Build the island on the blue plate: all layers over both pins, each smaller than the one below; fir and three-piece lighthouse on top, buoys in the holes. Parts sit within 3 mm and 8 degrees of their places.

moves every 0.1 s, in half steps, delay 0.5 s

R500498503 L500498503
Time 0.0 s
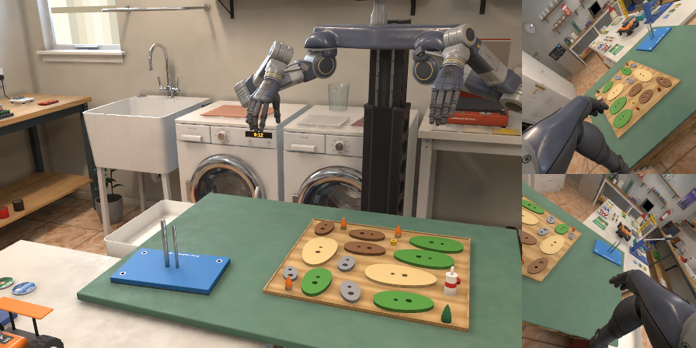C520 R498600640500600500448500414096t515488623i521606624m504606625r487607622l472604602e481589723 L619588601501600500552500586096t515512623i521394624m504394625r487393622l472396602e694582640

hold
Li501500500r500511501l500502501
Li502500500m501500500r500542494l502524507
Li502500500m502500500r502564467l506554496
Lr503551448l507561468
Lr502522455l504538454
Li501500500r501503476l502512463
Ll500500483
Lr500501497l501500495
Lr500500498 B501500497
Ll500499499 B505499489
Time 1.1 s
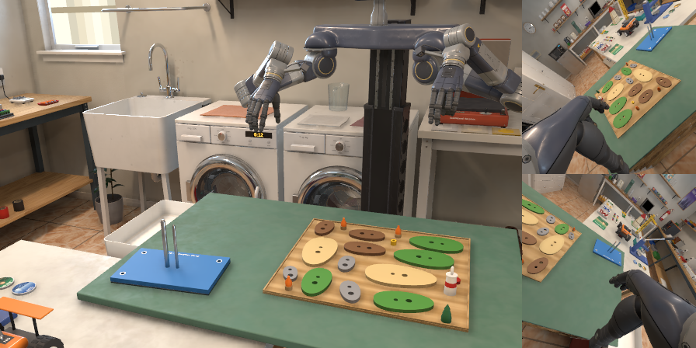C520 R498600640500600500448500414096t515488623i521606624m504606625r487607622l472604602e481589723 L619588601501600500552500586096t515512623i523394624m506394625r489457591l477450598e694582640

B511499478
B516498466
B521497456
B525496448
R498500504 B529495440
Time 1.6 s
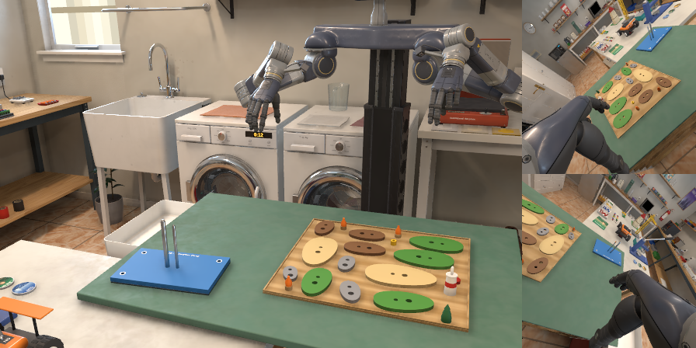C520 R497600641500600500448500415096t515488623i521606624m504606625r487607622l472604602e480589724 L618588600501600500552500585096t515512623i524395624m506394625r490460567l479461560e692582638

B532494433
B534494428
B535494425
B536494423
B537493422
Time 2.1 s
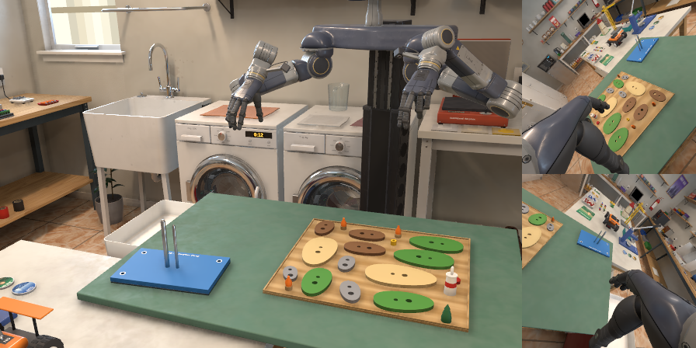C520 R477600650500600500435500424096t515488623i521606624m504606625r487607622l472604602e472589737 L589589591501600500565500576096t515512623i524395624m506394625r490460566l478461560e666582615

B536493424
B534494428
B532495432
L505498503 B529495438
B525496446
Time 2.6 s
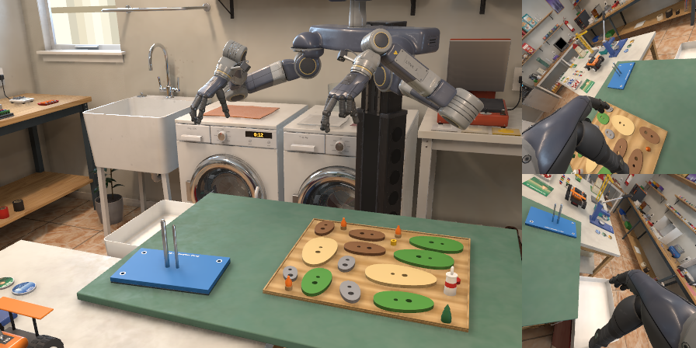C520 R448600673500600500418500443096t515488623i521606624m504606625r487607622l472604602e466589756 L542588587501600500582500557096t515512623i524395624m506394625r490460566l478461560e626582593

B521497455
B517497465
B512498476
B506499486
hold
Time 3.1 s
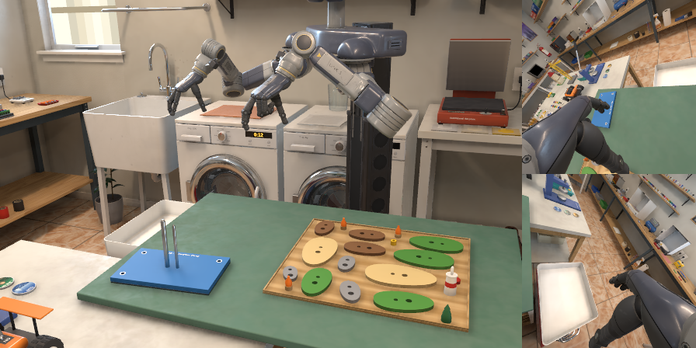C520 R424600705500600500406500467096t515488623i521606624m504606625r487607622l472604602e464589779 L492588597501600500595499533096t515512623i524395624m506394625r490460566l478461560e575582579

hold
hold
hold
hold
hold
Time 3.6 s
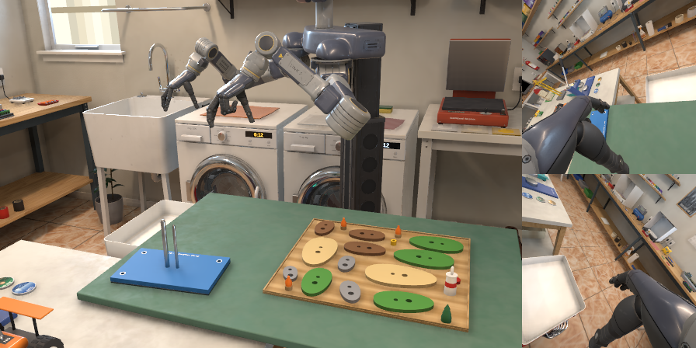C520 R416600721500600500402500479096t515488623i521606624m504606625r487607622l472604602e465589790 L470588606501600499598499521096t515512623i524395624m506394625r490460566l478461560e551582578

hold
hold
hold
L500496497
L497490484498498504500
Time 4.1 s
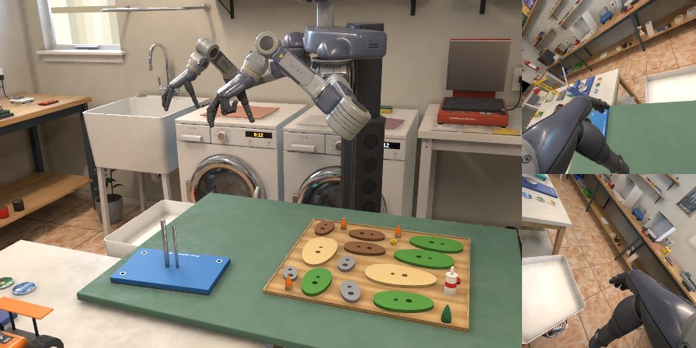C520 R417600721500600500402500479096t515488623i521606624m504606625r487607622l472604602e465589790 L471588605501600500598500521096t515512623i524395624m506394625r490460566l478461560e551582578

L496480466495498510500e503516503
L499470442494496514500e505528506
L505464418492492518500e508532509
L513460395489488521500e511536512
L529460373486484520500e513542515
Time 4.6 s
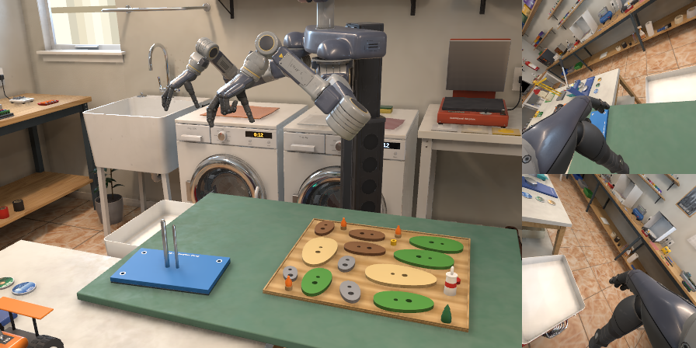C520 R417600721500600500402500479096t515488623i521606624m504606625r487607622l472604602e465589790 L471588605500600499598500521096t515512623i524395624m506394625r490460566l478461560e551582578

L551464353483478517500e515544516
L581478338482474516500e514552522
L612498328484470512500e515558526
L639518331486466505500e512554529
L648528347490462504500e501546526
